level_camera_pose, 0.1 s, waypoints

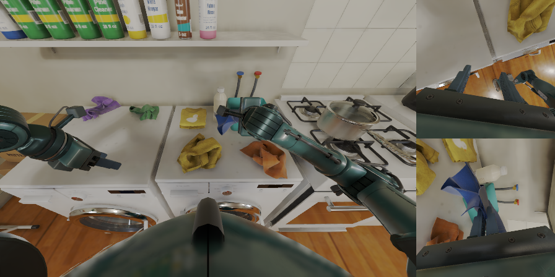R 119 291 423, -1 47 88, 1 -88 47, 5. L -295 336 244, 22 91 35, 86 -1 -50, 60. Base. Head 0 45. Camera 1358, 0 71 71, 100 0 0
R530573356499547588501412547005 L426584311522591535586499450060 B500500500 E500500

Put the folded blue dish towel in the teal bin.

R530573356499547588501412547002 L426584311522591535587498450060 B503487500 E503500
